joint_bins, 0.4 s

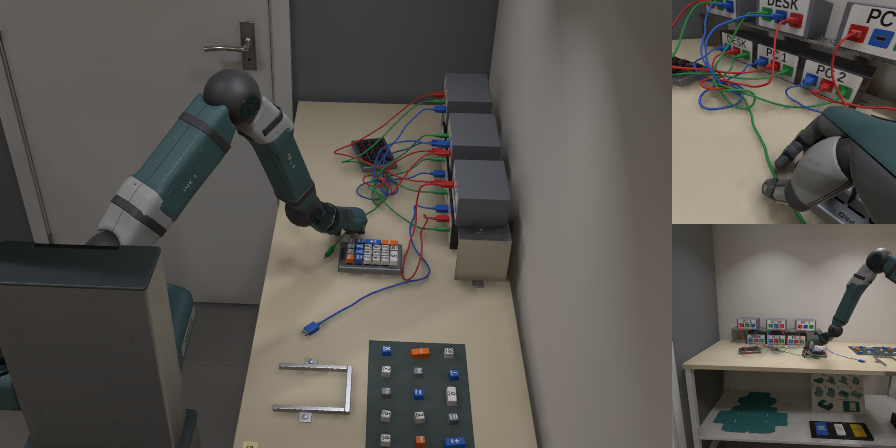R joints 40 47 112 -27 46, 543 -360 14, 51 13 -85, 26 -96 1, 7, tips 16 31 124, 16 63 125, 6 44 75. Torso joints 665. Base. Camera -987 -426 1184, 80 5 -60, 6 -100 0

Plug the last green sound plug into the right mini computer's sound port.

128 129 127 128 128 0 128 135 126 129 121 126 128 128 126 128 128 128 128
